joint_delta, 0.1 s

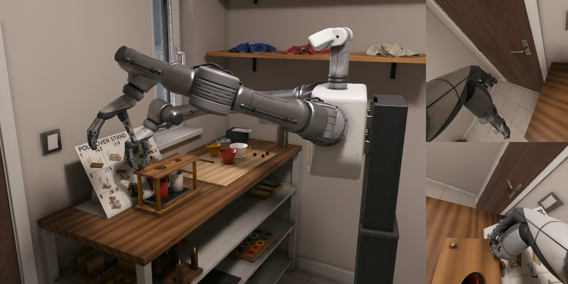R joints 85 20 -74 69 73 -52 23, 765 126 1049, 0 0 -100, 67 74 0, 10, tips 16 35 134, 26 61 136, 7 62 135, -11 47 60. L joints 97 78 -80 86 -107 87 -107, 676 410 1229, 0 0 -100, -71 -71 1, 104, tips 9 10 133, 25 -112 135, 7 -113 135, -11 -113 131. Torso joints 781. Base. Camera -7 1433 1564, 32 -91 -27, -94 -33 -1

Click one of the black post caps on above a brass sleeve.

R498499499499498501500490t498504499i499497499m500499499r500500500 B500500500
